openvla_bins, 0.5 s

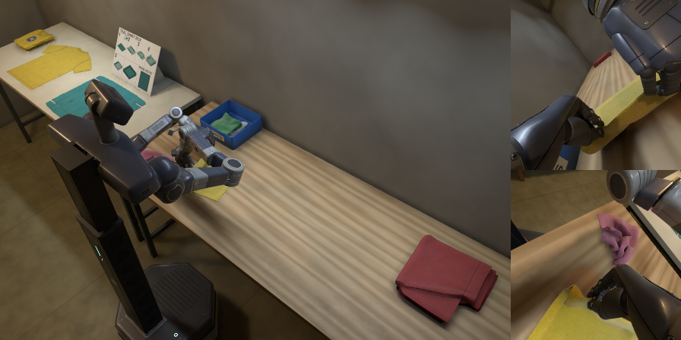R -310 5 2086, 38 78 50, -78 -1 62, 0, tips 15 36 125, 23 50 126, 4 50 126, -13 47 122, -28 49 110. L -229 -98 2184, 38 78 50, -78 -2 63, 0, tips 15 -39 126, 23 -53 126, 1 -50 127, -13 -47 122, -28 -49 109. Base. Camera 2305, -6 -72 -69

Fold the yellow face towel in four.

112 137 151 119 140 117 0 128 128 128 128 128 128 128 128 128 128 128 128 128 128 128 112 137 150 117 139 117 0 128 128 128 128 128 128 128 128 128 128 128 128 128 128 128 128 128 128
